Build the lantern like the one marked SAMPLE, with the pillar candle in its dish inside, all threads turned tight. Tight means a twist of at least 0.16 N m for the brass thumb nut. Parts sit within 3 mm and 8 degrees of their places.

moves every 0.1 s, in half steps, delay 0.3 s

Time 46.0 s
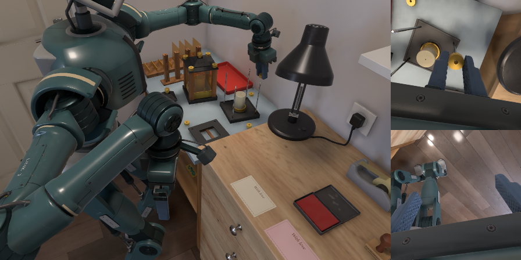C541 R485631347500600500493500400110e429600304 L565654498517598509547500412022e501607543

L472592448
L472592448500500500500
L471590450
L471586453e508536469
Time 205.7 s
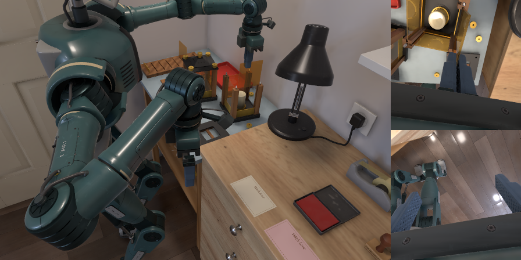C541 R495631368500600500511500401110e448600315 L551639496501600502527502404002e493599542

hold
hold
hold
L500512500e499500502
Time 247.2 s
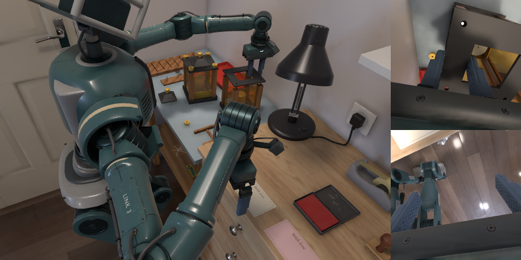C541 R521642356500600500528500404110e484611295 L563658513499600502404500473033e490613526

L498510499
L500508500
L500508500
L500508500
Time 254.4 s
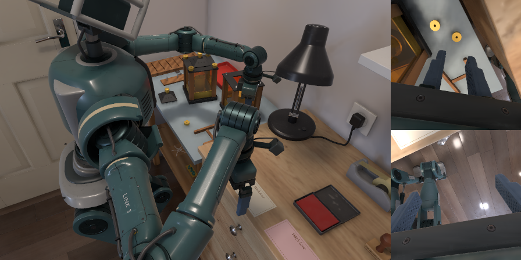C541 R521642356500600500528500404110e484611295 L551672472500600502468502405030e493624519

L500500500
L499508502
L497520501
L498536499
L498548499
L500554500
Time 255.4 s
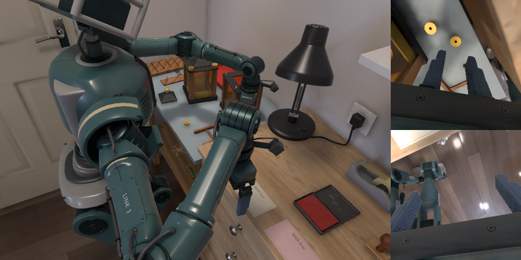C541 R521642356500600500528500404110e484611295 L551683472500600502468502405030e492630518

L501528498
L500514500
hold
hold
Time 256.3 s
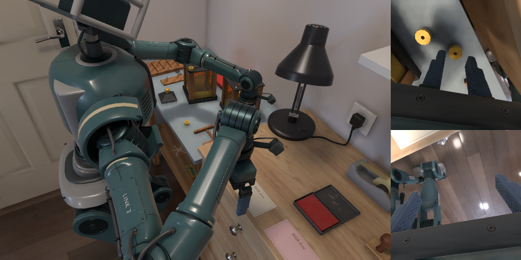C541 R521642356500600500528500404110e484611295 L551694472501600501468502405030e491634518

L500530500
L500530500
L500526500
L500518500
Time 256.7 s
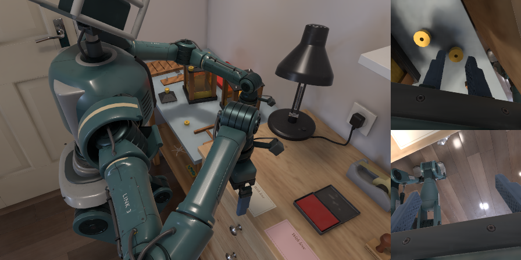C541 R521642356500600500528500404110e484611295 L551697472500600502468502405030e491635517

hold
hold
hold
L500500500500500500485
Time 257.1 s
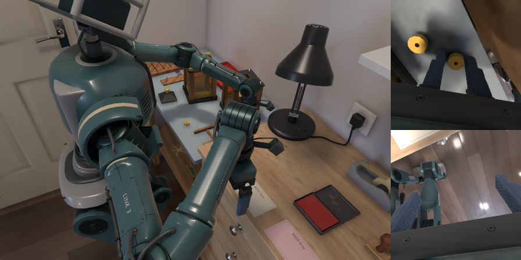C541 R521642356500600500528500404110e484611295 L550701472500600502468502405030e491637516

hold
hold
hold
hold
L500500500500500500492
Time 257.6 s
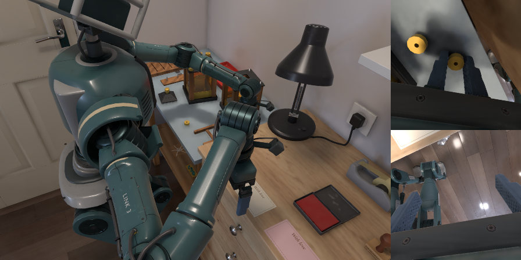C541 R521642356500600500528500404110e484611295 L550701472500600502468502405022e491637516

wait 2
L500486500
L500468500
L500440500
L499416502
L498398506499494502500e506448516
L497394512499488502500
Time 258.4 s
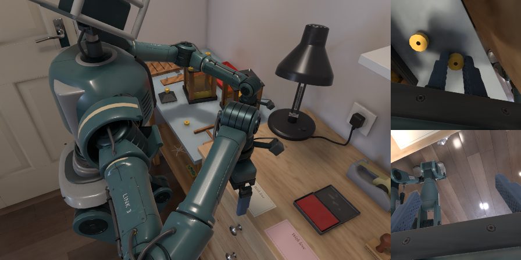C541 R521642356500600500528500404110e484611295 L550697472500600502468502405022e491635517

L494394527500474500500
L489400543502460501500
L485404552502450501500
L486410555500446500500
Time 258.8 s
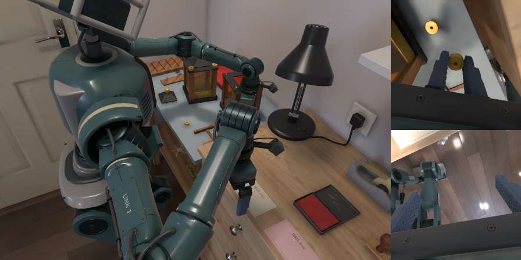C541 R521642356500600500528500404110e484611295 L550676474500600502474502403022e492625521

L483426563500440500500e471462541
L481446566500436500500e467456543
L484470554500446500500e473468535
L491486535500464500500e484484518
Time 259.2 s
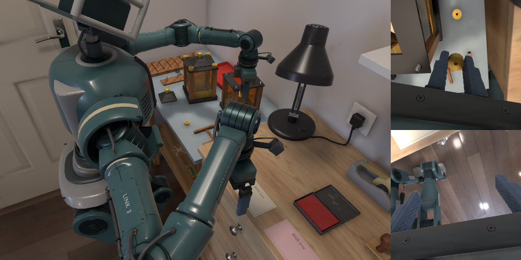C541 R521642356500600500528500404110e484611295 L547657484500600502511502401022e487616529

L496498517502482501500
hold
L500500500500500500500
hold
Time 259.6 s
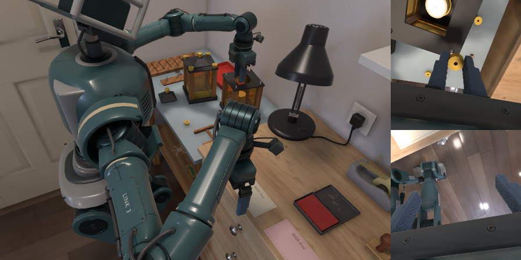C541 R521642356500600500528500404110e484611295 L544651494500600502544502410022e483612534

hold
L498504499
L498510499
L496512499
L496512499
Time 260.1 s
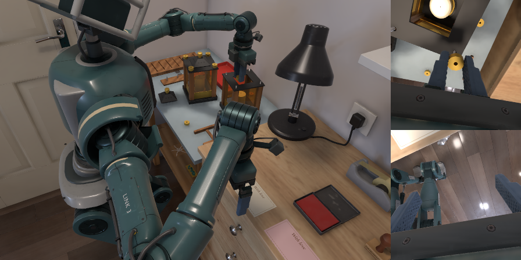C541 R521642356500600500528500404110e484611295 L544651494500600502544502410022e482612534

L496512499
L497512498
L497510498
L497510498
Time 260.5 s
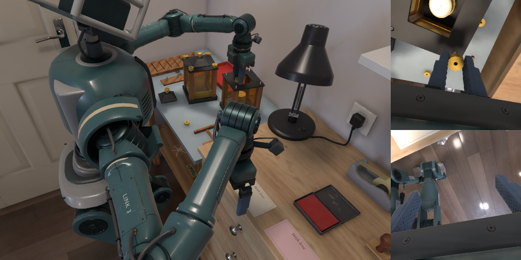C541 R521642356500600500528500404110e484611295 L543654494500600502544502410022e482614534

L497510501
L500510500
L500508500
L500508500
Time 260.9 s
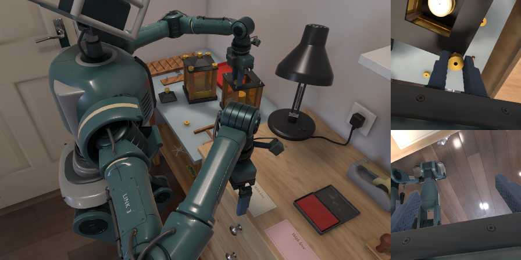C541 R521642356500600500528500404110e484611295 L542656494500600502544502410022e482615535

L500510500
L500510500
L500510500
L500510500
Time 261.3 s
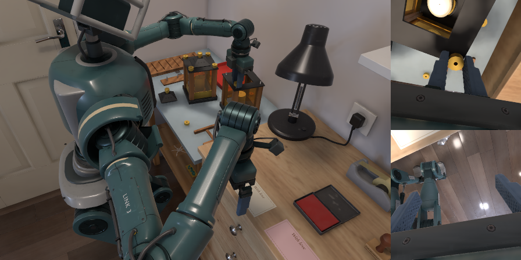C541 R521642356500600500528500404110e484611295 L542658494500600502544502410022e481616535

hold
L500500500
hold
hold
hold
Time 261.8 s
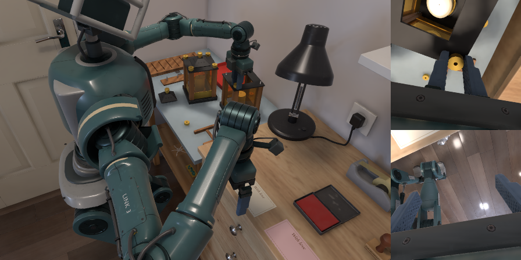C541 R521642356500600500528500404110e484611295 L542659494500600502544502410022e481616535

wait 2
L501502498500548500490
L501504498500598500504
L501504498498622499500
L500504500498622499500e499498502
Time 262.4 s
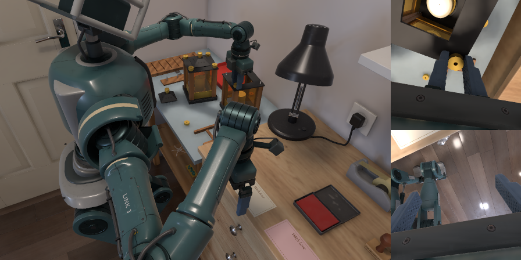C541 R521642356500600500528500404110e484611295 L542659494500600502534502406022e481616535

L500504500500622500500
L500504500500624500500
L500504500500624500500e499492502
L500504500500622500500
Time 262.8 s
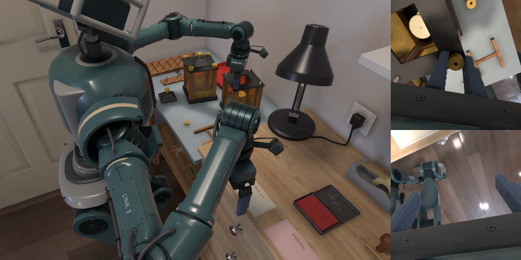C541 R521642356500600500528500404110e484611295 L542659494500600502450502414022e481616535

L502504501500624500500
L502504501500624500500
L502504501498624499500
L502504501499622497500e499496502
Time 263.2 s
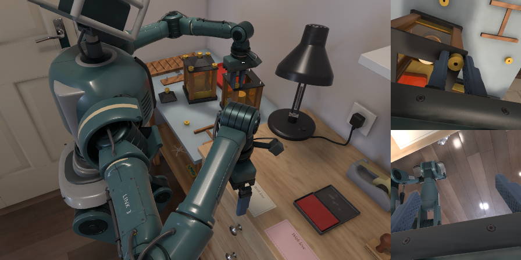C541 R521642356500600500528500404110e484612295 L542659494500600502401500484022e481615535

L503504502499622497500
L504504501501624498500
L504504501500622500500
L504504501498622499500e499494502
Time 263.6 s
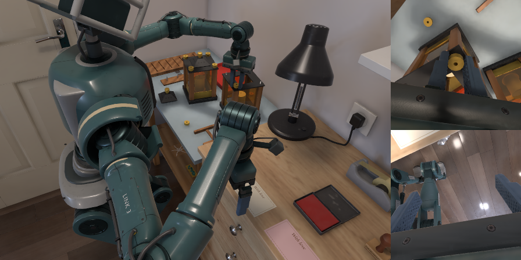C541 R521642356500600500528500404110e484611295 L542659494500600502425499567022e481615535

L504502501498622499500
L504502501499616497500
L506502499499574497500
L504502498499530497500
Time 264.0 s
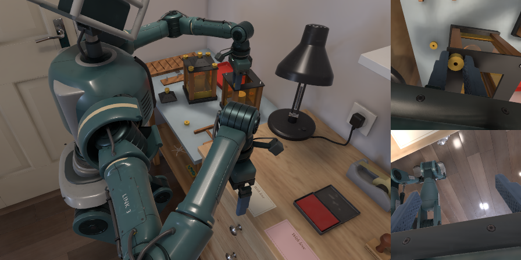C541 R521642356500600500528500404110e484612295 L542659494499600502504498600022e481614535

hold
hold
L500500500500500500500
hold
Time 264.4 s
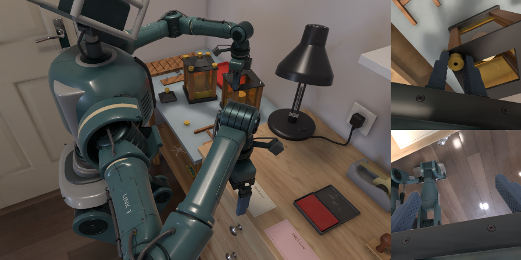C541 R521642356500600500528500404110e484612295 L542659494500600502537498593022e481614535

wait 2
L503502499500450500514
L503502499500400500508
L503502499500376500500
L500500500500374500500e500502500
L500500500500374500500
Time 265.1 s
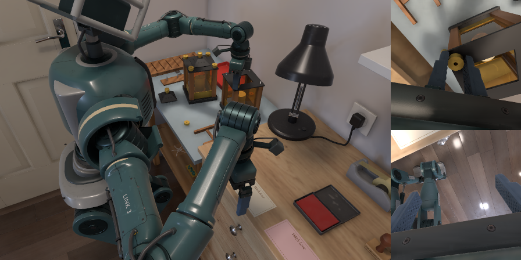C541 R521642356500600500528500404110e484612295 L542659494500600502514498599030e481615535

L500500500500374500500
L500502500500374500500e500502500
L500502500500376500500
L500500500500374500500
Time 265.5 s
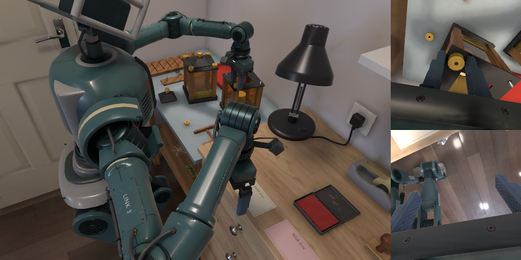C541 R521642356500600500528500404110e484611295 L542659494500600502431499573030e481616535

L500500500499374502500e500500500
L500498500499376502500
L500498500500374500500
L500500500502374501500
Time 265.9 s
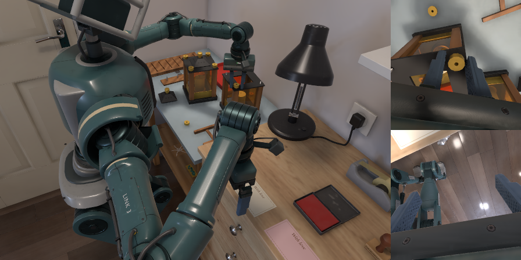C541 R521642356500600500528500404110e484611295 L542660494500600502400501492030e481616535

L500500500500376500500e500500500
L500502500500374500500
L499500502499374502500
L500500500499374502500
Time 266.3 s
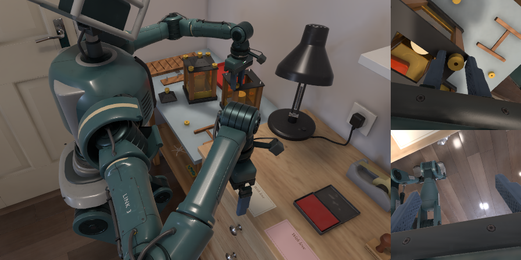C541 R521642356500600500528500404110e484611295 L542659494500600502444502417030e481617535

L500500500500376500500e500502500
L500500500500376500500
L500500500500374500500
L500500500499374502500e500502500
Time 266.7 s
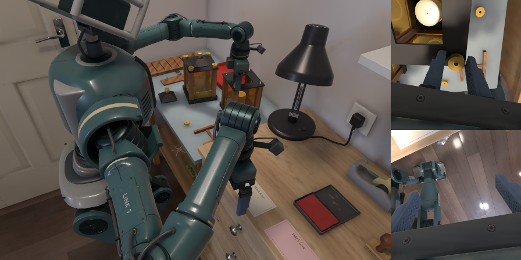C541 R521642356500600500528500404110e484611295 L542660494500600502531502405030e481618535

L500500500500374500500
L500500500500374500500
L500500500500392500483
L500500500500476500500
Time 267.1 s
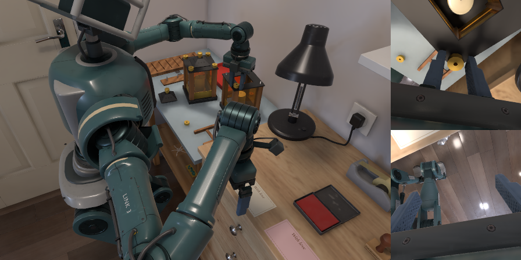C541 R521642356500600500528500404110e484612295 L542660494500600502594501465030e481618535

L500500500500566500488e499492502
L502500501500614500500
L502500501500624500500
L502500501500624500496
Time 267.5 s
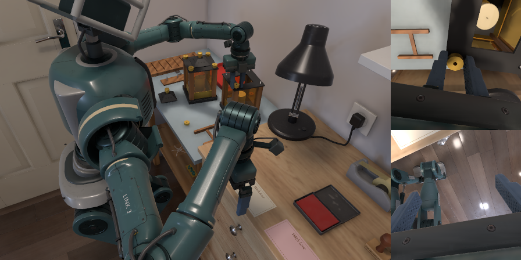C541 R521642356500600500528500404110e484612295 L542659494500600502600500507021e481619535

L502500501500626500500e499490502
L502500501500626500500
L502500501499626497500
L502500501499626497500
